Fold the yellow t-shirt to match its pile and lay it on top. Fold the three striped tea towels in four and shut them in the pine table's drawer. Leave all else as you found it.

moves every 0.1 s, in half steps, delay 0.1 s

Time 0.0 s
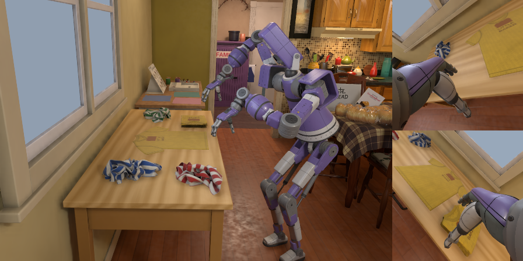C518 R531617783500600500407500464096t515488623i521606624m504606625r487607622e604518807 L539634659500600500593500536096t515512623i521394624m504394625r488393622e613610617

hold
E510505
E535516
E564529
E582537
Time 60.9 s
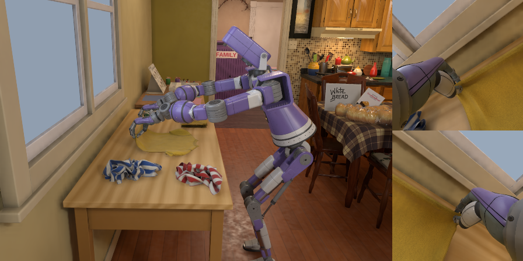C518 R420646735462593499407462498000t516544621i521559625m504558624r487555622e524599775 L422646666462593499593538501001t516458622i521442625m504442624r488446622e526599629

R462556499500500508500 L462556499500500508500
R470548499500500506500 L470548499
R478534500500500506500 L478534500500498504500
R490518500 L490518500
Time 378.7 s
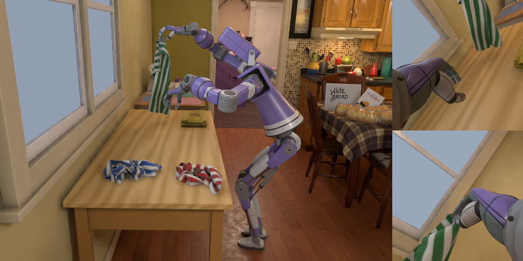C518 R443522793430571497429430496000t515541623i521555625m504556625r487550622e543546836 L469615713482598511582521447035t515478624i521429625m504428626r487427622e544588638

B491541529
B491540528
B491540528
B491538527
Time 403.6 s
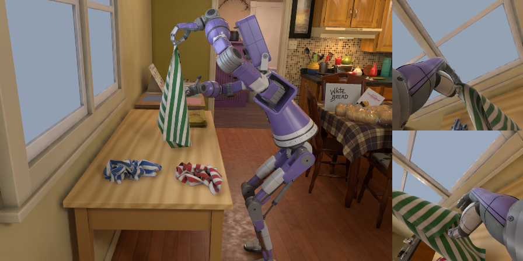C518 R480596719491510401400500509061t515509624i521585625m504585625r487586622e563606814 L475522678455589506589544514000t516457623i521444625m505446624r488449622e539536622

R506494494500518500500 L486494508520488496500
R506496498498518500500t500501500i500499500m500499500 L486494508520488496500
R506498498498518500500 L486496508518486496500
R506496498500520500500t500501500r500499500 L488494508518486496500
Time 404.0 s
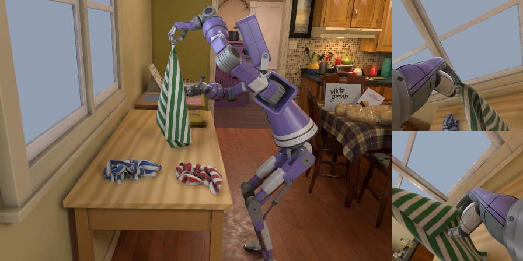C518 R481595719478509403402500522059t515510624i521584625m504584625r487585622e565615810 L472521680457589515588538528000t516457623i521444625m505446624r488449622e537536626

R506496496500518500500 L488494508518488498500
R506496498500518500500t500501500i500499500 L486494506520488498500
R506496496500518500500m500499500 L486494506520486496500
R506496496500518500500m501500500r500499500 L488494508520486496500
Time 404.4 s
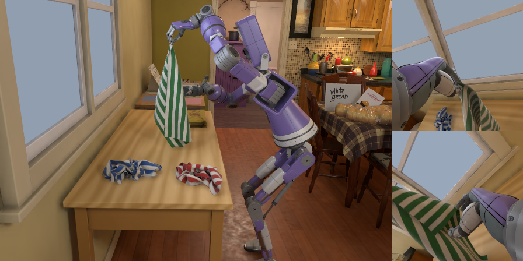C518 R482594718466509407406500534058t515510624i521583625m504584625r487584622e566624804 L470520682457588523586531541000t516457623i521444625m505446624r488449622e536535629

R506496494500518500500m500499500 L488494508518488496500
R506496496500518500500t500501500 L488496508518488496500
R506496496500518500500i500499500m500499500e494526470 L486494506518486496500
R506496496500518500500r500499500 L488494508520486498500
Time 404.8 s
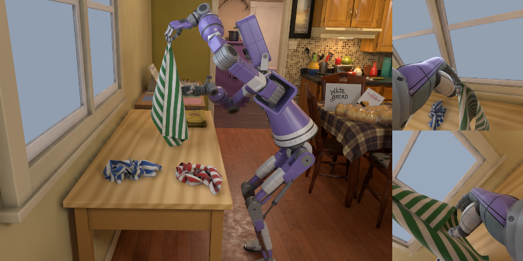C518 R482593718454509412411500546057t515511624i521583625m504583625r487583622e566631797 L467519684458585530582522552000t515457623i521444625m505446624r488449622e535535633

R506496494500518500500m500499500 L488494508520488498500
R506496494500518500500 L488496508520488496500
R506496494500518500500t500505500i500497500m500499500 L486496506518488496500
R506496496500518500500t500501500i500499500m500499500r500499500 L486494508518486496500
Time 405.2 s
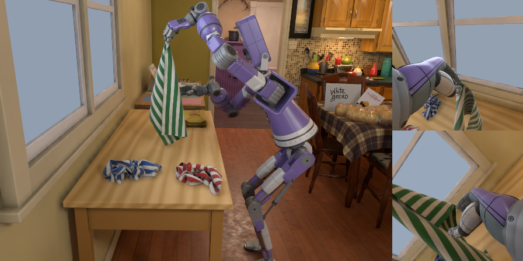C518 R483592717443509419418500558055t515512624i521582625m504582625r487583622e564636789 L464518685457582538578512562000t515457623i521444625m505446624r488449622e535534637

R506496494500518500500t500505500i500497500m500498500 L488494508518486496500
R506496494500518500500t500499500i500500501m500499500 L488494508520486496500
R506496494500518500500i500501500 L488496508520488498500
R506496494500516500500i500501500 L488496508518488498500
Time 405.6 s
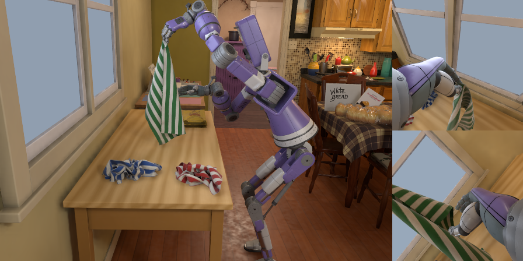C518 R484592716433509427426500568052t515514624i521580626m504581625r487582622e562640781 L462516687455577545571501570000t515457623i521444625m505446624r488449622e534534641

R506496496500514500500e490508474 L490496506514490498500
R504498498500510500500 L494496504512492498500
L496498502
R500500498500502500500
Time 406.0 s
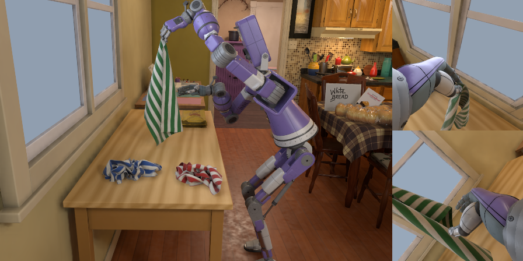C518 R485591716427509432431500573053t515513624i521581626m504581625r487582622e561641777 L460516688453574549567494574000t515457623i521444625m505446624r488449622e534533643

hold
hold
hold
hold
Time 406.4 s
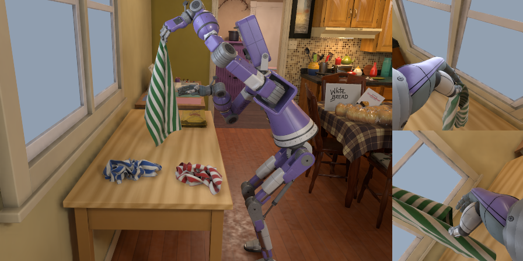C518 R485591716427509432432500573053t515513624i521581626m504581625r487582622e560641776 L460516689453574549567494574000t515457623i521444625m505446624r488449622e534533644

hold
hold
hold
hold
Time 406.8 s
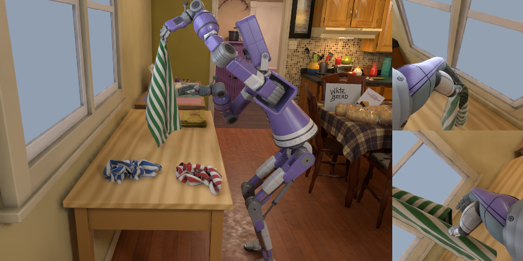C518 R485591716427509432432500573053t515513624i521581626m504581625r487582622e560641776 L460516689453574549567494574000t515457623i521444625m505446624r488449622e534533644

hold
hold
hold
hold
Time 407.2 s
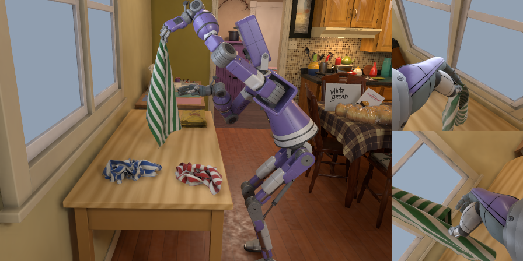C518 R485591716427509432432500573053t515513624i521581626m504581625r487582622e560641776 L460516688453574549567494574000t515457623i521444625m505446624r488449622e534533644

hold
hold
hold
hold
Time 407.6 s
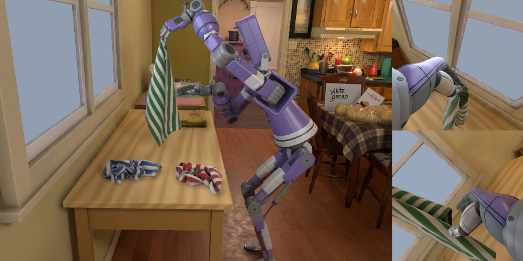C518 R485591716427509432432500573053t515513624i521581626m504581625r487582622e560641776 L460516688453574549567494574000t515457623i521444625m505446624r488449622e534533644

hold
hold
hold
hold
